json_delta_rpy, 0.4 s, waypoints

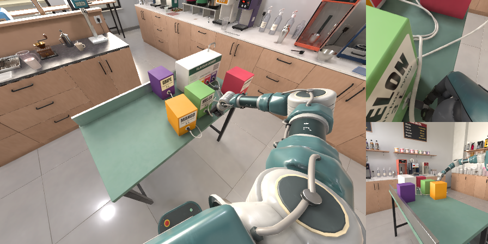R 560 -428 51, 29 54 -79, 25 -84 -48, 0, tips 12 43 122, 16 58 127, 6 45 63, -10 42 56, -22 42 51. Base. Camera 115 -39 691, 56 -24 -79, -40 -92 -1

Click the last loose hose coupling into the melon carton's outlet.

{"arm": {"position": {"x": 36.9, "y": 15.0, "z": 5.0}, "rotation": {"roll": 0.5, "pitch": -1.5, "yaw": 0.7}, "thumb": {"thumb_x": 7.6, "thumb_y": 31.5, "thumb_z": -17.8}, "index": {"index_x": 8.5, "index_y": -40.4, "index_z": -23.1}, "middle": {"middle_x": 0.0, "middle_y": -0.1, "middle_z": -0.2}, "ring": {"ring_x": -0.1, "ring_y": 0.2, "ring_z": -0.1}, "little": {"little_x": 0.5, "little_y": -0.3, "little_z": 0.5}}, "base": {"forward": 0.3, "left": 0.1, "turn_left": 0.0}}
